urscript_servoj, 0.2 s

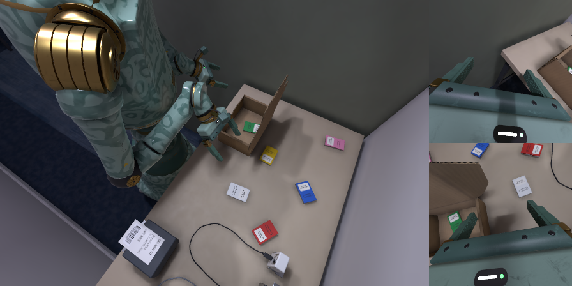R joints -7 16 -38 129 12 -128 -65, 313 -209 133, 47 -41 -78, -62 -78 4, 110. L joints -8 31 -52 114 -28 -77 -73, 336 183 71, 84 15 -53, 18 -98 1, 110. Torso joints 445. Base. Camera 227 -551 765, 5 49 -87, 99 -10 1
servoj([-0.1275, 0.2820, -0.6651, 2.2444, 0.2167, -2.2282, -1.1420]) # right
rq_move(0) # right
servoj([-0.1458, 0.5448, -0.9049, 1.9827, -0.4824, -1.3519, -1.2784]) # left
rq_move(0) # left
set_torso([0.445])
set_base([0.000, 0.000, 0.0000])

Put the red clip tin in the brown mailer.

servoj([-0.2132, 0.3378, -0.5547, 2.2560, 0.1956, -2.1915, -1.0582]) # right
servoj([-0.1458, 0.5439, -0.9049, 1.9825, -0.4823, -1.3529, -1.2788]) # left
set_base([0.000, 0.000, -0.0001])
